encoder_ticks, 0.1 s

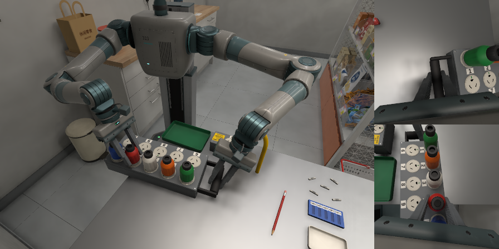R joints 76 9 -68 88 -105 88 -1, 637 107 96, 9 32 -94, 96 -27 0, 47. L joints 81 71 -88 102 -86 63 28, 609 413 30, 23 -30 -93, -4 -95 30, 30. Torso joints 676. Camera 1000 441 646, -71 -24 -66, -31 95 -2
2909,2156,1269,3054,849,3053,2040,47,2967,2851,1041,3203,1072,2764,2371,30,676

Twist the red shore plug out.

2915,2158,1270,3060,855,3053,2015,37,2967,2851,1040,3206,1066,2765,2369,0,676
